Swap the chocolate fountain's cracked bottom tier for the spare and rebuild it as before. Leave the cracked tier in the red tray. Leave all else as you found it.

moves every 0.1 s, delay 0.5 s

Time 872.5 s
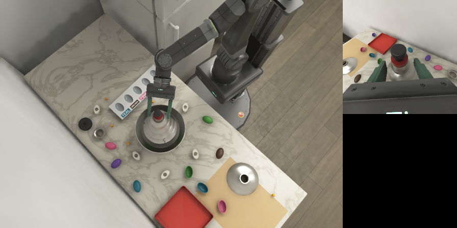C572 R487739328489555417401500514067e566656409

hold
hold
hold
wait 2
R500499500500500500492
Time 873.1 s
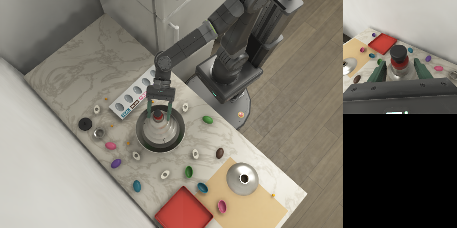C572 R487739327489555417401500513067e566656409

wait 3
R500486501
R500472501
R501464501
R501461500
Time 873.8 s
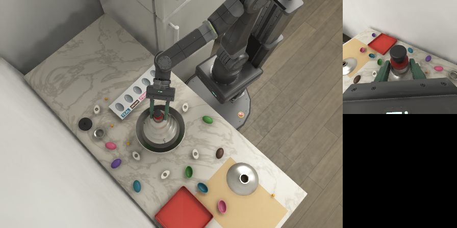C572 R487739327489555417401500513046e566656409

R501461500
R499463500
R490471500
R478479500
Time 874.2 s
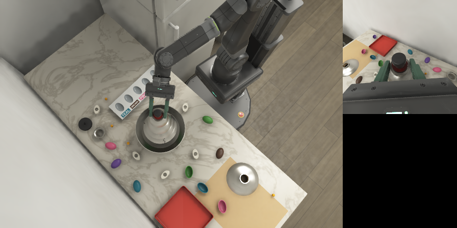C572 R487729327489555417401500513046e571656412

R463487500499499500500
R454495501
R452510501500498500500
R456523502
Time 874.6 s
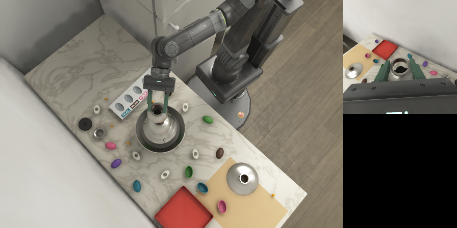C572 R486713327489555417401500513046e574656414

R464535502500499501500
R471542501499498501500
R477547501500498500500
R481549501500498500500
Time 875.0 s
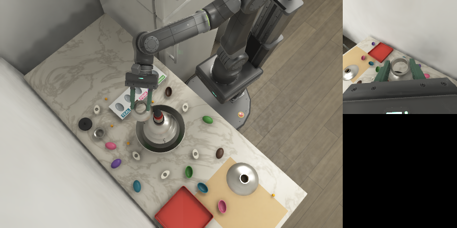C572 R467712328491555417401500511046e559657407

R485550501
R486551502500499500500
R487551502500498500500
R488551501500498500500
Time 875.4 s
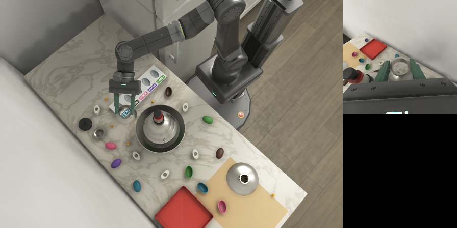C572 R453730328493555416400500508046e541662401

R489551501500498500500
R489551501
R489552501500499500500
R490551501500498500500
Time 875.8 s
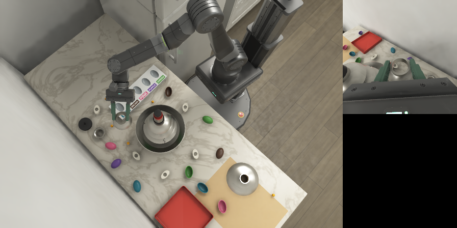C572 R446753328495554416400500506046e525669397

R492549501
R495545501
R498538501501500501500
R500530500
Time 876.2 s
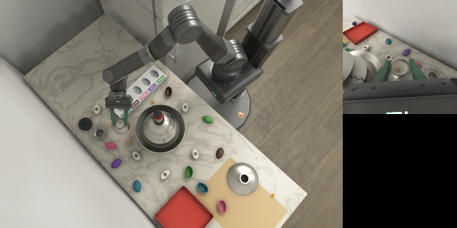C572 R440777329498554416400500503046e509681393

R502519500500500500500
R502509500
R501502500
hold
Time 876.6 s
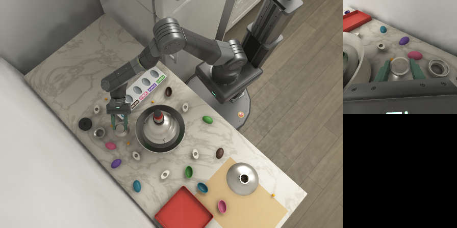C572 R437797329499554416400500502046e497692390

R501499500
hold
R501499500500500500521
hold
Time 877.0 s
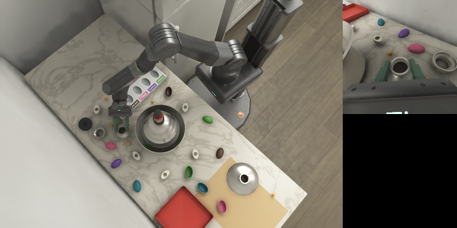C572 R437803329499554416400500502046e495696390

hold
hold
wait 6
R501487505
R501473509
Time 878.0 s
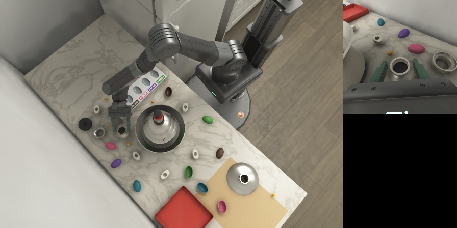C572 R437803329499554416400500502067e495696390

R504461513
R508455515500501500500
R514454516
R520455515500502500500
R525458515500502500500
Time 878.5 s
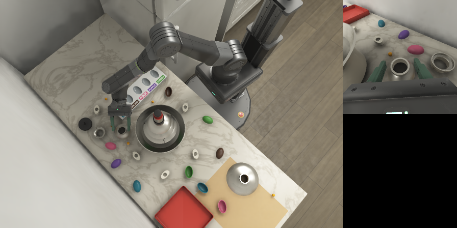C572 R437797331499554416400500502067e497692391

R530461517500502500503
R534465517500502500500
R537467516500502500500
R539469514500502500500
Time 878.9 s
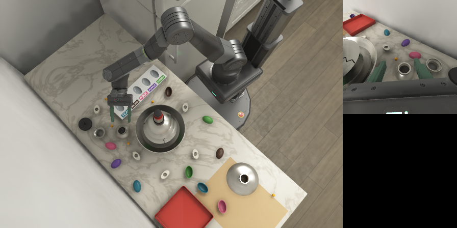C572 R443778338497554416400500504067e511679397

R540470511500502500500
R542473504500502500500
R544476496500502500500
R542481484500502500500
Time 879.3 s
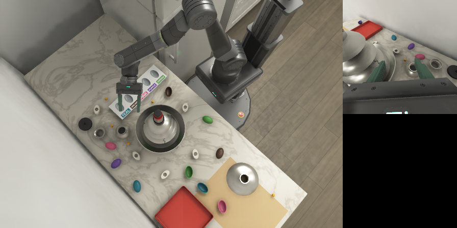C572 R457762345494554416400500508070e530666404

R536486474
R526492469500501500500
R516498469500501500497
R507506473
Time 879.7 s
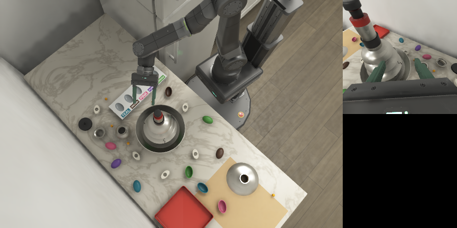C572 R475750347490554417401500511070e553658408

R501510478
R498509486
R499505492
R500502497
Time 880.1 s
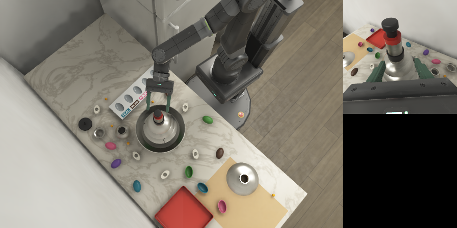C572 R487746334488554417401499513070e564656409

hold
hold
R501499501500500500472
hold
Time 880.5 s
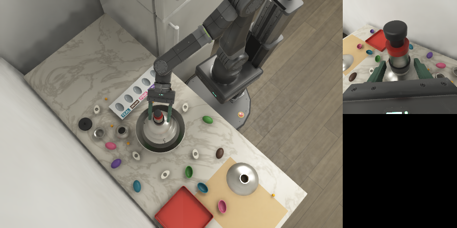C572 R487750327488554417401499513067e560657406

R500500500
R500500500
R500500500500500500492
hold
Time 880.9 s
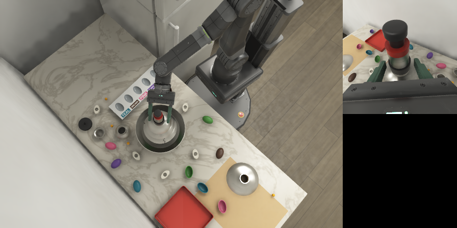C572 R487750327488554417401499513047e560657406

hold
R501486500
R501473500
R501464501
R500461501
R500459500
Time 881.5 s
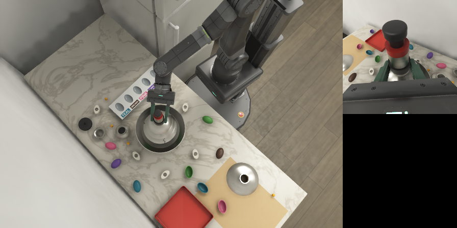C572 R487750327489554417401500513047e560657406

R501459500
R501460500
R501462500
R507468499
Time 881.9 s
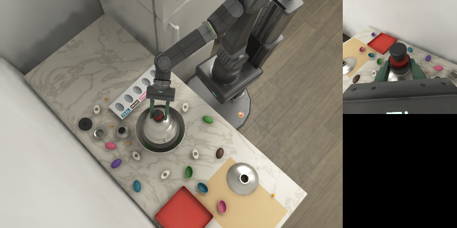C572 R487736327488555417401500513047e568656410

R515475498500499500500
R530481496500497500500
R544485495500495500500
R553493495499494500500
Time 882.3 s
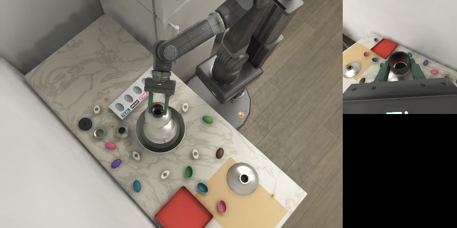C572 R487718327488555417401500513047e575656414

R554503494499493500500
R549516494500493500500
R543528495500492499500
R535539496500492499500
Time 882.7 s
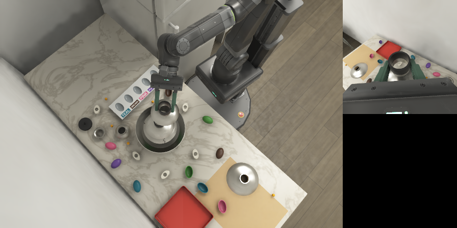C572 R500709325492555417400499509047e584656421

R527546497500492500500
R521550497500492500500
R517551498500492500500
R515552499501491500500
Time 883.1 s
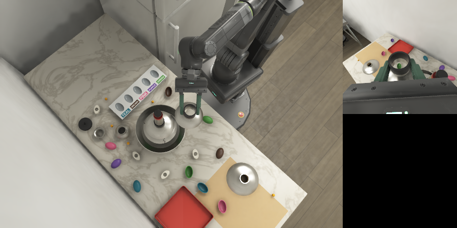C572 R522716323501554416400500499047e590658431

R514552499501491500500
R514552498500492500500
R514551499500493500500
R515551499500493500500
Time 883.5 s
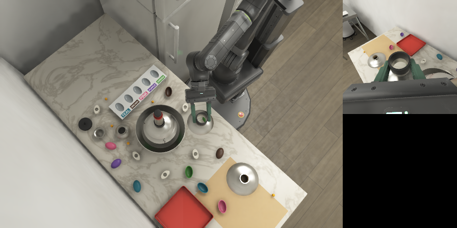C572 R532737321511554417401499487047e585656425

R517551499500493500500
R519550499500493500500
R519549499500493500500
R516546499500495500500
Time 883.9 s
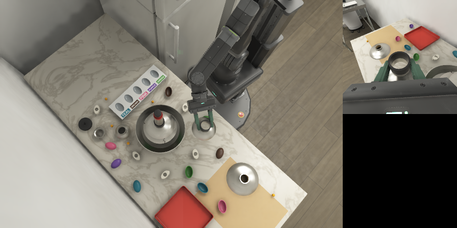C572 R539761321521555419403500475047e570656409

R511543500500497500500
R506537501500498500500
R502530501
R500519501
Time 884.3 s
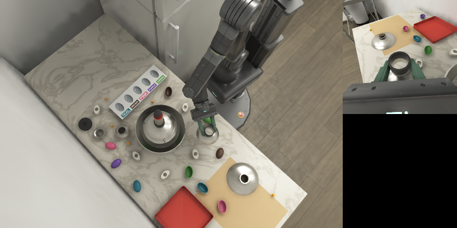C572 R547783320529555421406500465047e550662388

R500509501
hold
R500500501
hold
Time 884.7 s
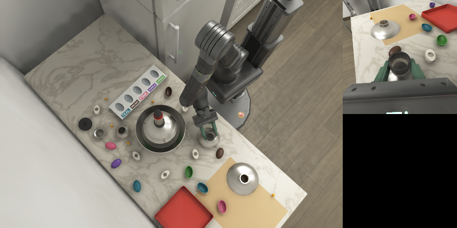C572 R550800319532555422407500462047e533674371

hold
R500500500500500500521
hold
hold
hold
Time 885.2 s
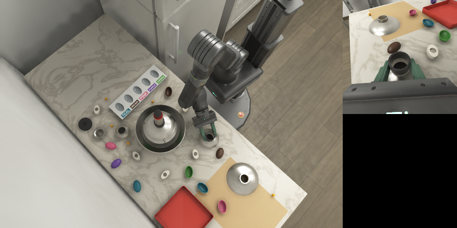C572 R550803320532554422407500462047e530676369

hold
R501500501
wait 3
R498486505
R495471510
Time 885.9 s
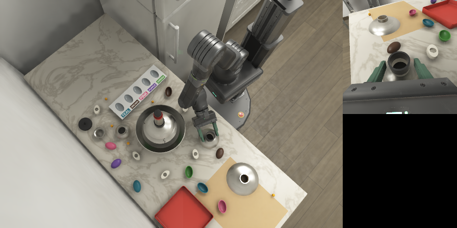C572 R549803319532554422407500462068e530677369

R490460515500503500500
R484456517500506500500
R476457520500508500500
R469460521500509500500
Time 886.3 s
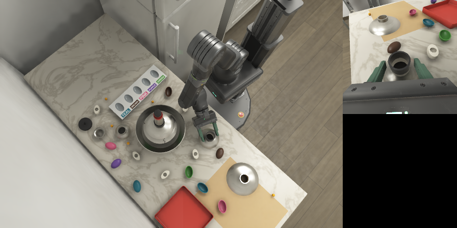C572 R549799321532554422407500462068e532674371

R465463522500510500500
R463466523500511500500
R460469523500512500500
R457472522500512501503
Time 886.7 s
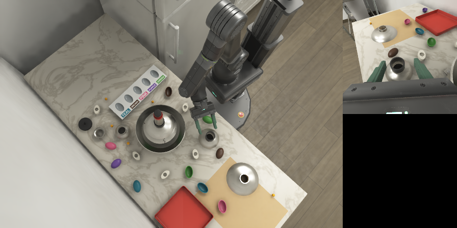C572 R542783328526554420405500469068e550661393

R453475518500512501500
R450478512500511500500
R448483501500511500500
R448489489500510500500
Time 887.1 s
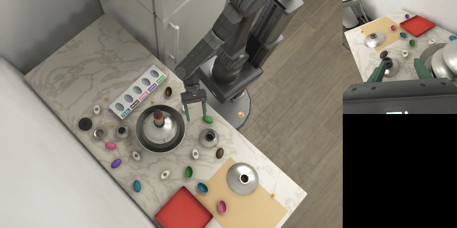C572 R525767338512554417401500486068e565656409

R455496478500508500500
R465502471500507500497
R480507471500505500500
R491511475500503501496
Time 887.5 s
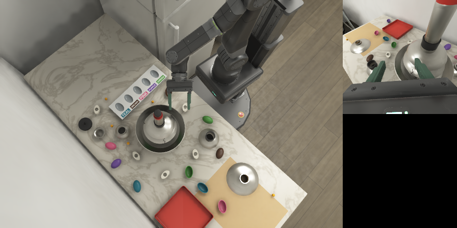C572 R504757343498554416400500503071e567656411

R497510483
R499507490
R500503495
hold
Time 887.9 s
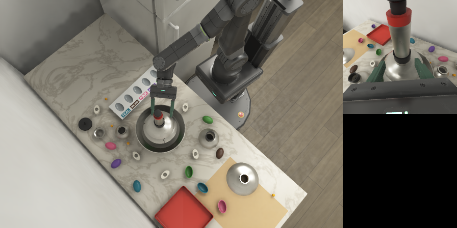C572 R488758331489555417401500513067e556658405

hold
R501499501500500500473
hold
hold
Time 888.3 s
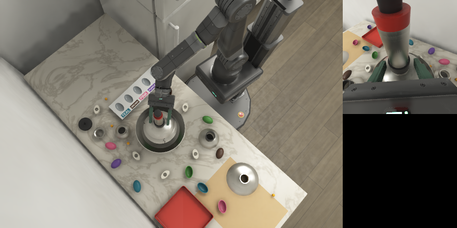C572 R487761327488555417401500514067e552659402

R501500500
hold
hold
hold
R501500500500500500492
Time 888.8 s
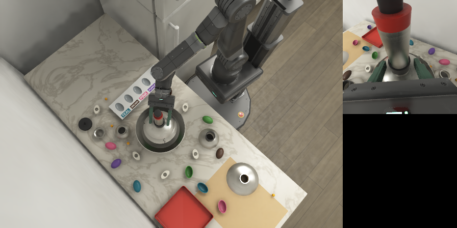C572 R487761327488555417401500514067e552659402

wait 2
R501487500
R501472500
R501463501
R500460501
R500459500
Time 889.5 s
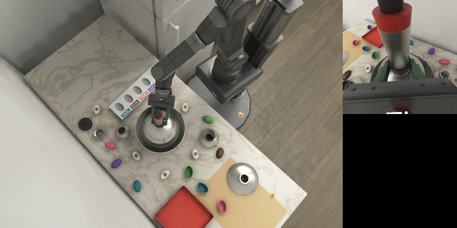C572 R487761327488555417401499514047e552659402

R501459500
R501459500
R500459501499500500500
R500459500
